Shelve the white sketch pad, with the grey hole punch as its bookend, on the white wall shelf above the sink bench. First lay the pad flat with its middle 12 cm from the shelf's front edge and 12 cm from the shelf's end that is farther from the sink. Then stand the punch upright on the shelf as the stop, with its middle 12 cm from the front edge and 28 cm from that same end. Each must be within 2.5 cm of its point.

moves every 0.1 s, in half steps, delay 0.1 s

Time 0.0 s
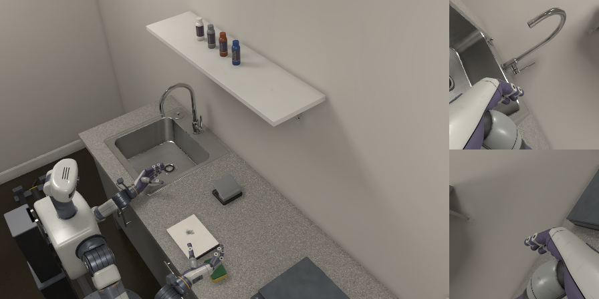C542 R471831486510489599599502490096t515488623i521606624m504606625r487607622l472604602e401909434 L410869621599487510510500401096t515512623i521394624m504394625r487393622l472396602e308932606

hold
R500498500 L500498500
R500492500e500492500 L500492500e500492500
R500482500e500482500 L500482500e500482500
R500474500e498474501 L500474500e498472501
R500466500e498466501 L500468500e497466499
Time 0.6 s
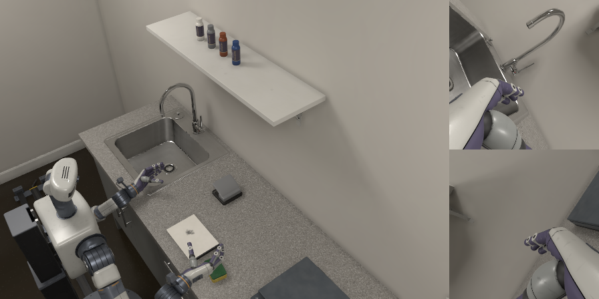C542 R471829486510489599599502490096t515488623i521606624m504606625r487607622l472604602e401907434 L411867621599487510510500401096t515512623i521394624m504394625r487393622l472396602e308930606

R500460500e500460500 L500460500e499460498
R500452500e504454498 L500452500e504458500
R500446500e506450495 L500446500e510456502
R500448500e505452496 L500450500e507456501
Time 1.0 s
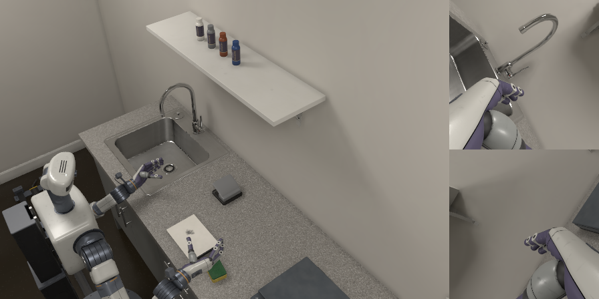C542 R471821486510489599599502490096t515488623i521606624m504606625r487607622l472604602e401899434 L411858621599487510510500401096t515512623i521394624m504394625r487393622l472396602e309922606

R500456500e500456500 L500454500e502456499
R500460500e498460501 L500460500e497458499
R500460500e498458501 L500458500e498458501
R500458500e500458500 L500458500e500458500
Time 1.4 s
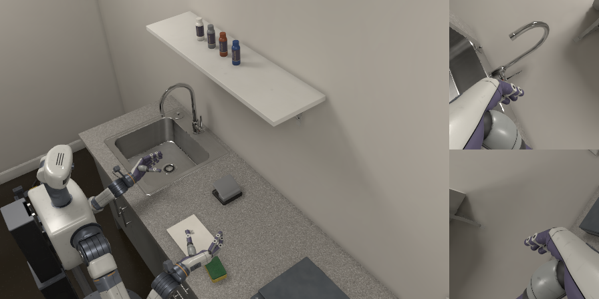C542 R471810486510489599599502490096t515488623i521606624m504606625r487607622l472604602e402889433 L411848621599487510510500401096t515512623i521394624m504394625r487393622l472396602e310913606

R500456500e500458500 L500456500e500458500
R500458500e500458500 L500458500e498458501
R500460500e498460501 L500460500e497458499
R500458500e500458500 L500458500e500458500
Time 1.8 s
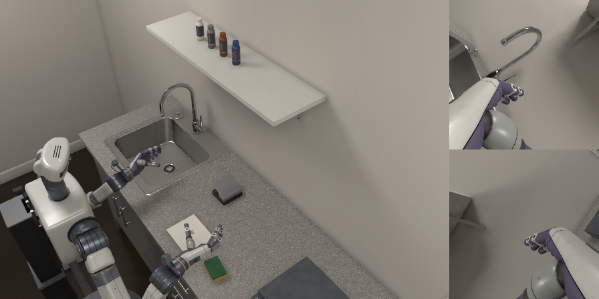C542 R471800486510489599599502490096t515488623i521606624m504606625r487607622l472604602e402878433 L411838621599487510510500401096t515512623i521394624m504394625r487393622l472396602e309902606

R500458500e500458500 L500458500e500458500
R500460500e498460501 L500460500e498458501
R500458500e500460500 L500458500e500458500
R500458500e500458500 L500458500e500458500
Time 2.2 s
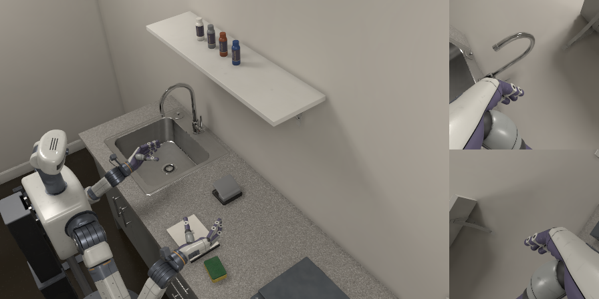C542 R471792486510489599599502490096t515488623i521606624m504606625r487607622l472604602e402869433 L411829621599487510510500401096t515512623i521394624m504394625r487393622l472396602e309893606

R500456500e500458500 L500456500e500458500
R500460500e498460501 L500460500e497458499
R500458500e500458500 L500458500e500458500
R500458500e500458500 L500458500e500460500
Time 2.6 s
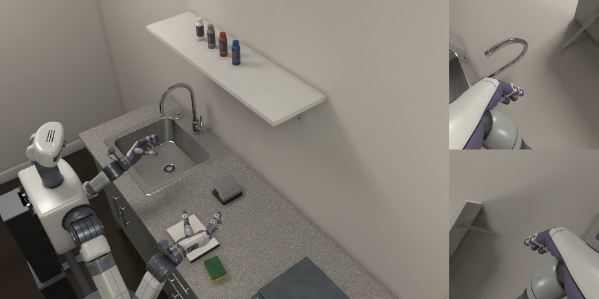C542 R471782486510489599599502490096t515488623i521606624m504606625r487607622l472604602e402860433 L411820621599487510510500401096t515512623i521394624m504394625r487393622l472396602e309884606

R500456500e500458500 L500456500e500458500
R500458500e498458501 L500458500e497456499
R500458500e498458501 L500458500e498456501
R500458500e500458500 L500458500e500458500
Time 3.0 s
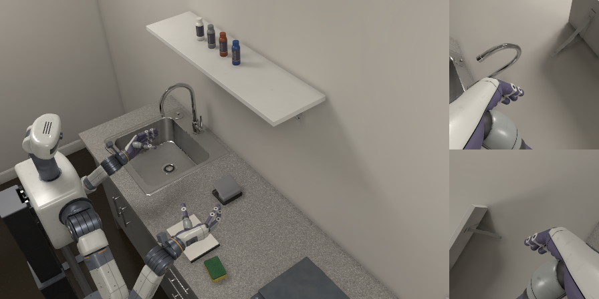C542 R471773486510489599599502490096t515488623i521606624m504606625r487607622l472604602e402851433 L411811621599487510510500401096t515512623i521394624m504394625r487393622l472396602e309874606

R500458500e500458500 L500458500e500458500
R500460500e500460500 L500460500e498458501
R500460500e500460500 L500460500e498460501
R500460500e500460500 L500458500e499458498
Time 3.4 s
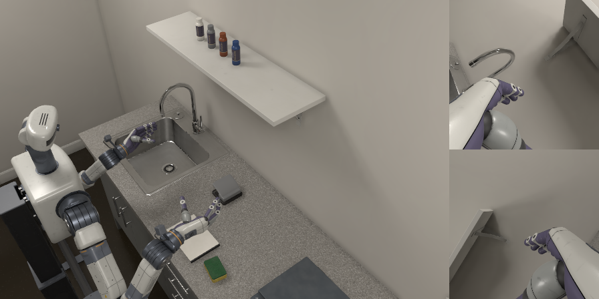C542 R471766486510489599599502490096t515488623i521606624m504606625r487607622l472604602e402844433 L411803621599487510510500401096t515512623i521394624m504394625r487393622l472396602e309868606

R500464500e497462503 L500464500e495458498
R500472500e494468505 L500472500e488460499
R500480500e495478502 L500482500e491472500
R500488500e498488501 L500488500e497486499
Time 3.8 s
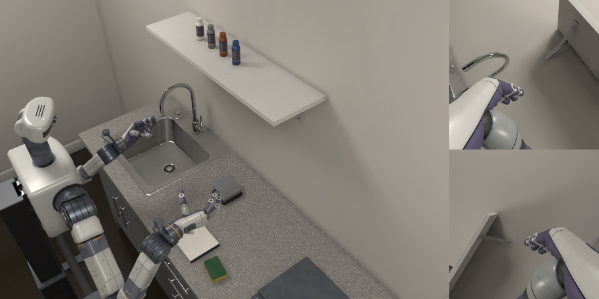C542 R471758486510489599599502490096t515488623i521606624m504606625r487607622l472604602e401835434 L411795621599487510510500401096t515512623i521394624m504394625r487393622l472396602e308858606

L500496500
hold
hold
hold
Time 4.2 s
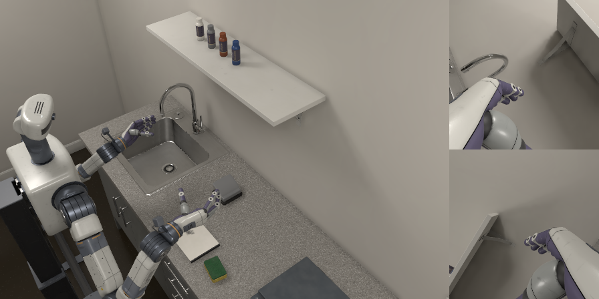C542 R471757486510489599599502490096t515488623i521606624m504606625r487607622l472604602e401835434 L411794621599487510510500401096t515512623i521394624m504394625r487393622l472396602e308857606

hold
B500496501
B500487502
B500477503
B500468505
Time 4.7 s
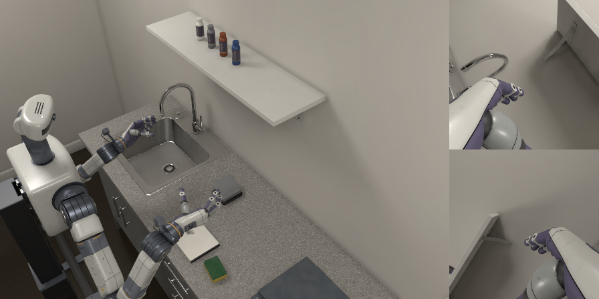C542 R473756485510489599600502490096t515488623i521606624m504606625r487607622l472604602e402835433 L411794619599487510510500401096t515512623i521394624m504394625r487393622l472396602e309857604

B500460507
B500452508
B499445509
B499439510
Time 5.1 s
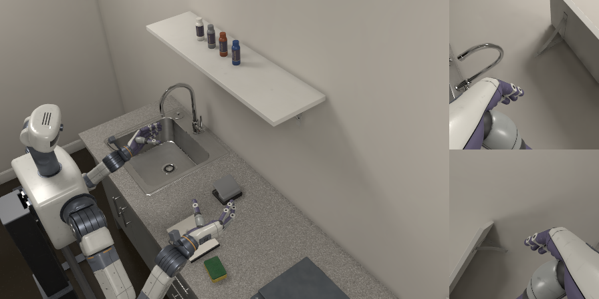C542 R487756470507489599600502493096t515488623i521606624m504606625r487607622l472604602e418835416 L422794603598487513513500401096t515512623i521394624m504394625r487393622l472396602e320857585

B499436510
B498434510
B497432511
B496432511
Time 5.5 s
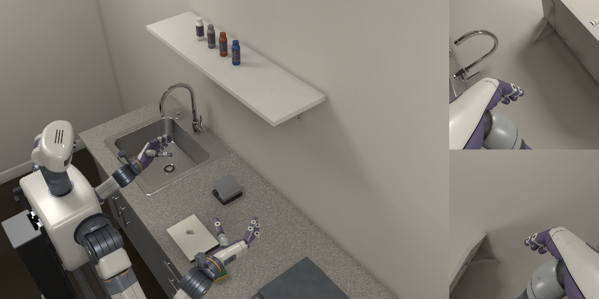C542 R503757453505489599600502496096t515488623i521606624m504606625r487607622l472604602e433835400 L434794584598487515516500401096t515512623i521394624m504394625r487393622l472396602e331857567

B496433511
B496436510
B496441510
B496446509
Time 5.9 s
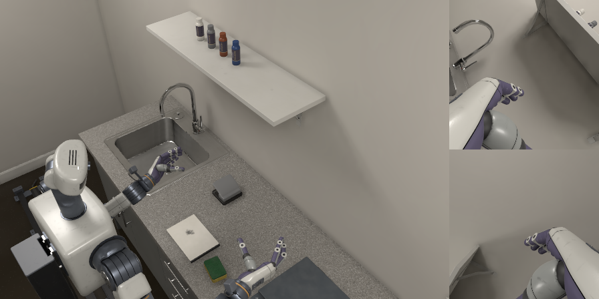C542 R520757435501489599600502499096t515488623i521606624m504606625r487607622l472604602e452835379 L448794563597487519519500402096t515512623i521394624m504394625r487393622l472396602e345857543

B496453508
B496462506
B497470505
B498479503
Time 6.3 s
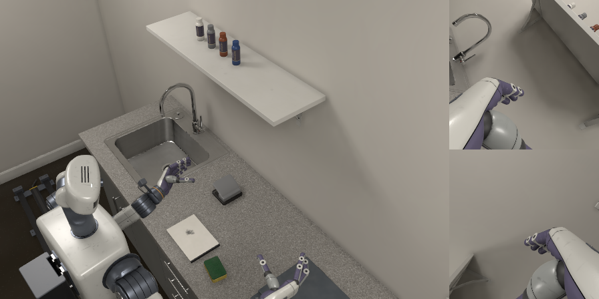C542 R532757422499488599600502501096t515488623i521606624m504606625r487607622l472604602e466835364 L457794549597487521521500402096t515512623i521394624m504394625r487393622l472396602e355857525

B498489502
hold
hold
hold
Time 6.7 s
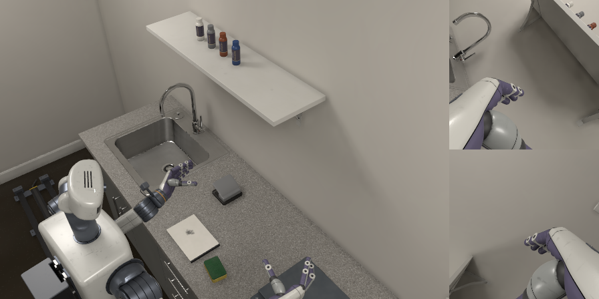C542 R535757419499489599600502502096t515488623i521606624m504606625r487607622l472604602e470835360 L458794546597487521522500402096t515512623i521394624m504394625r487393622l472396602e358857520

hold
hold
hold
hold
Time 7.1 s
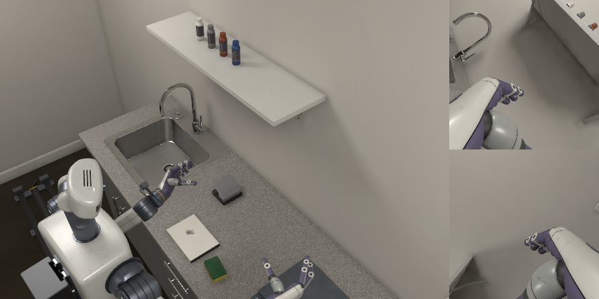C542 R534757420499489599600502502096t515488623i521606624m504606625r487607622l472604602e470835360 L458794546597487521522500402096t515512623i521394624m504394625r487393622l472396602e358857520

hold
hold
hold
L492528497t500496501i500504501m500505500r500505500l500503502
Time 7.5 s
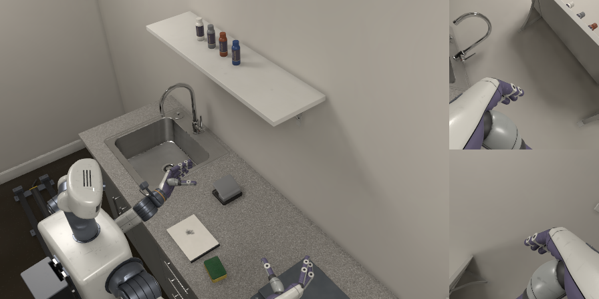C542 R534757420499489599600502502096t515488623i521606624m504606625r487607622l472604602e470835360 L458794547597487521522500402096t515512623i521394624m504394625r487393622l472396602e358857520

L481558493t500489501i500512501m500512500r500512500l500509505
L473582493i500514501m500512500r500512500e413502469
L468592493t500487500i500511500m500512500r500512500l501509504e408496472
L466602493t500488500i500511500m500512500r500512500l501510503e409492469
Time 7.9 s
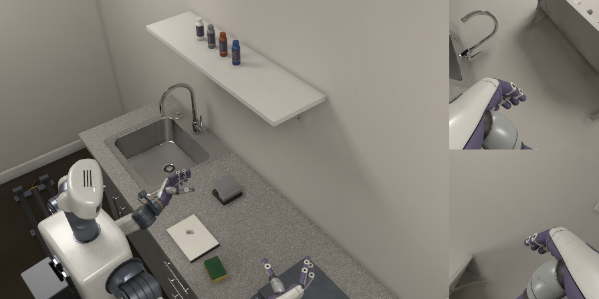C542 R534757420499489599600502502096t515488623i521606624m504606625r487607622l472604602e470835360 L454807545597487521522500402080t515501624i521408626m504406625r488405622l472404607e347858515

L470598492499500503500t500496500i500502500m500501500r500507500l500506502e422488469
L476578491499500516500t500483500i500509500m500505500r500506500l500506501e442486484
L480558494498502529500t500496500i500501500m500501500e461486502
L483546497497502537500t501482498i500509499m500507499e475490513
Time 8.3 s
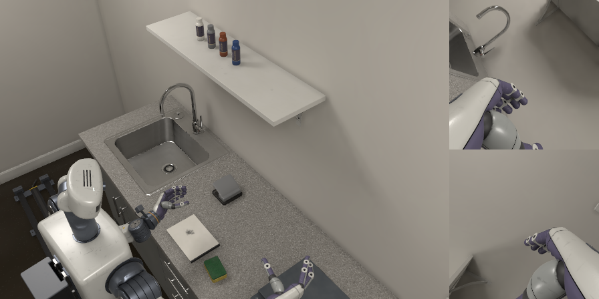C542 R534757420499489599600502502096t515488623i521606624m504606625r487607622l472604602e470835360 L448826543598495521521501402058t515487625i521417626m504413625r488415622l473413609e331856510

L486542498497500537500t500504500i500500499m500503500e483490516
L486542498497500537500i500499500e488490517
L487542495497502537500e492492517
L487542495497502537500e496496515
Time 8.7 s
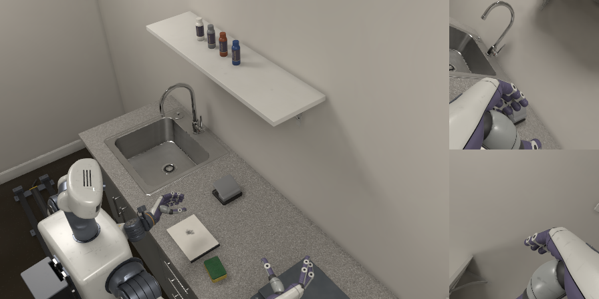C542 R534757420499489599600502502096t515488623i521606624m504606625r487607622l472604602e470835360 L445836543596521520520504402055t515487625i521418625m504417625r488417622l473414609e326853513

L488540497497500537500e502498514
L488542497497500537500
L488544497498502538500
L488544497498502538500
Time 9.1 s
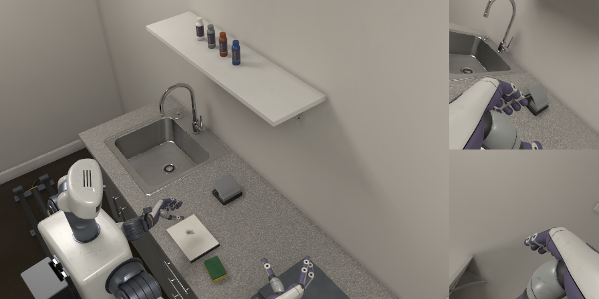C542 R534757420499489599600502502096t515488623i521606624m504606625r487607622l472604602e470835360 L441848542585549519517508402057t515489625i521417625m504417625r488417622l473414609e326853516

L489542496497500537500
L489542496497500537500
L489542496497502537500e520504511
L489542496498502534500e523504512
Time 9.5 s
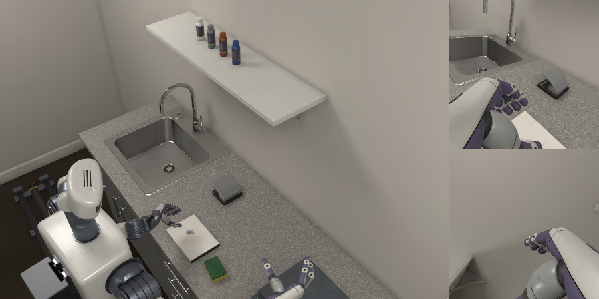C542 R534757420499489599600502502096t515488623i521606624m504606625r487607622l472604602e470835360 L438856541571568517515510402057t515489625i521417625m504417625r488417622l473414609e329854517

L490540498498500534500e525506506
L492534497498500529500
L495526498497500523500
L496516500500500513500
